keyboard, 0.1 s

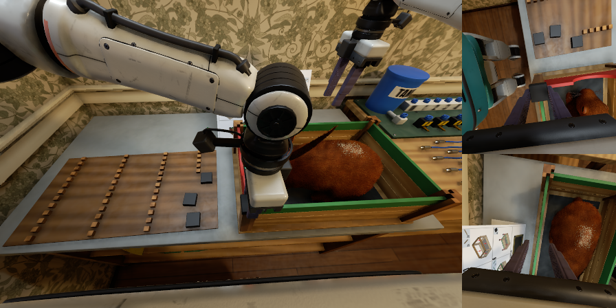R 342 273 480, 1 100 0, 5 0 -100, 51. L 46 347 145, 0 100 0, -5 0 100, 43. Base. Head -3 50. Camera 1340, 0 76 64, 100 0 0

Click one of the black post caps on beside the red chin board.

L> f2 x10
